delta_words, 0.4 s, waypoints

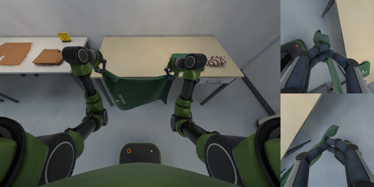R 204 512 472, 0 97 24, 73 16 -67, 0, tips 0 -5 141, 12 7 144, -12 7 144. L -245 465 485, 1 96 27, 39 -25 89, 0, tips 0 6 142, 12 -6 144, -12 -4 144. Base. Head 0 57. Camera 1606, 0 84 54, 100 0 0

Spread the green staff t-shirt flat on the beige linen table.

R left 11 down 77 away 22 tipnear 12 ccw 3t500520488i500484491m500484492 L left 12 down 85 away 38 tipnear 11 ccw 2t500480488i500518491m500517491 B500500500 E499500
